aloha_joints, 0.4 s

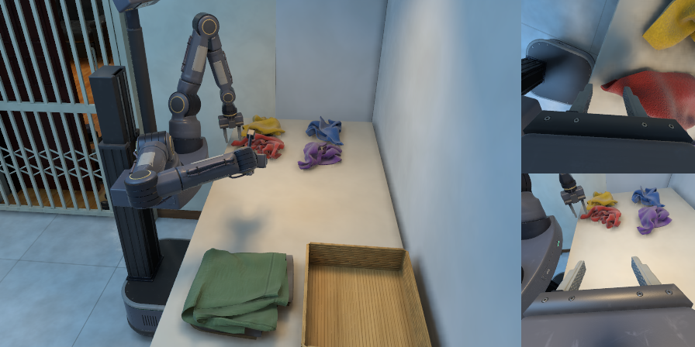R joints 75 63 90 109 -27 63 -70, 402 -166 200, 0 87 -50, 100 0 0, 80. L joints -16 18 -49 145 -17 10 94, 246 307 42, 6 2 -100, 95 31 7, 52. Torso joints 485. Base. Camera 589 -1512 973, -10 85 -52, 99 11 -1
[-0.284, 0.307, -0.861, 2.528, -0.304, 0.171, 1.642, 0.48, 1.308, 1.099, 1.568, 1.898, -0.463, 1.105, -1.226, 0.73, 0.485, 0.000, 0.000, 0.000]

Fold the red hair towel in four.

[-0.263, 0.334, -0.853, 2.526, -0.212, 0.139, 1.546, 0.48, 1.309, 1.096, 1.569, 1.900, -0.463, 1.103, -1.225, 0.73, 0.485, 0.000, 0.000, 0.000]
